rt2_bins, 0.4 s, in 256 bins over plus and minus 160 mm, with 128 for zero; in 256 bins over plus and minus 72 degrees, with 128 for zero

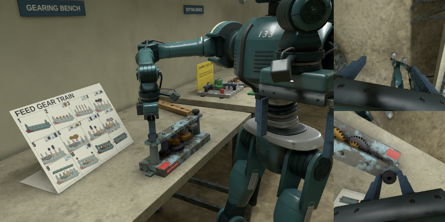R 435 -117 140, 0 0 -100, 35 94 0, 39. L 369 381 290, 0 0 -100, 19 -98 0, 110. Base. Camera 746 684 492, -40 -87 -30, -90 44 -6

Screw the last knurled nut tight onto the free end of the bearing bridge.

0 128 128 128 128 128 214 165 128 128 128 128 128 128 0 128 128 128
